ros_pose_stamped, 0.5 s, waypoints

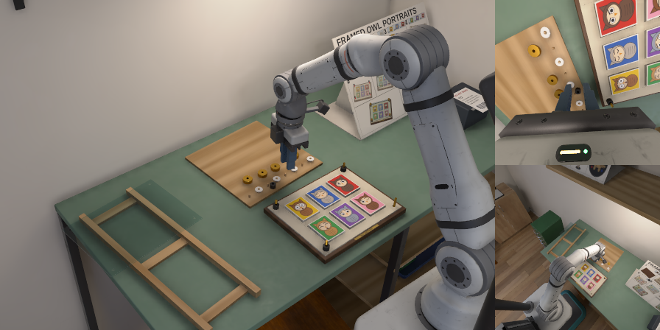R 589 25 83, 0 0 -100, -98 18 0, 22. Base. Camera -319 810 1032, 63 -46 -63, -58 -81 0
pose: {position: {x: 0.5895, y: 0.0254, z: 0.0834}, orientation: {x: 0.639, y: -0.769, z: 0.001, w: 0.002}}
gripper: {position: 0.0216}
base: {forward: 0.0000, left: 0.0000, turn_left: 0.000}

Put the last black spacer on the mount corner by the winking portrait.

pose: {position: {x: 0.6049, y: 0.0652, z: 0.0543}, orientation: {x: 0.615, y: -0.789, z: 0.000, w: -0.002}}
base: {forward: 0.0001, left: 0.0000, turn_left: 0.000}
